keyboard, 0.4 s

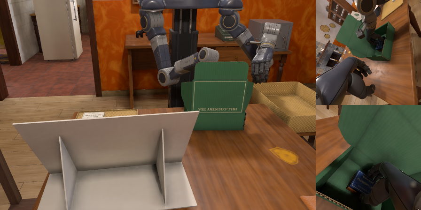R 233 493 984, 0 100 0, 1 0 -100, 51, tips 15 13 124, 21 79 125, 4 79 125, -12 79 122, -28 83 109. L 450 392 1094, 13 96 -24, 70 9 71, 30, tips 15 -24 124, 21 -69 125, 4 -70 125, -13 -70 121, -27 -72 109. Base. Camera 1304, 0 43 90, 100 0 0

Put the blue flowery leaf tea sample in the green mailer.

R> f4 s1 x15 L> x1
